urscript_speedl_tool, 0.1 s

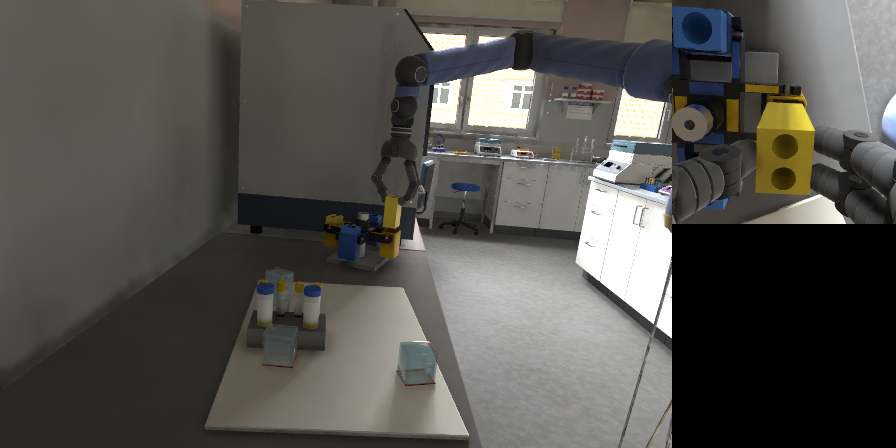R 191 242 1396, -1 100 0, 91 1 -42, 33, tips 0 -28 176, 15 27 178, -15 28 177. Base. Camera 463, 2 24 97, 100 -7 0

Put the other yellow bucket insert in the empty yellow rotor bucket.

speedl(in_tool([-0.007, 0.007, 0.020, 0.00, 0.00, 0.00]), a=5)
rq_move(225)
set_thumb([0.000, 0.000, 0.000])
set_index([0.000, 0.000, 0.000])
set_middle([0.000, 0.000, 0.000])
set_base([0.000, 0.000, 0.00])
